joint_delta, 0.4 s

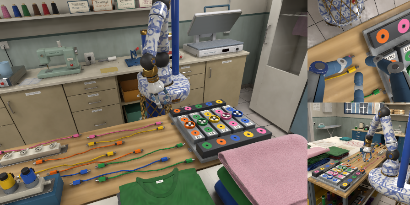R joints 1 15 -30 131 25 46 -86, 351 -102 119, -1 22 -98, 80 58 13, 30, tips 0 -23 146, 20 11 147, -20 11 147. Torso joints 583. Base. Camera 1186 -354 612, -85 21 -48, 28 96 -7

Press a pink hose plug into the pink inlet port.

R566586516494579462441501t500500500i500500500m500500500 B500500500
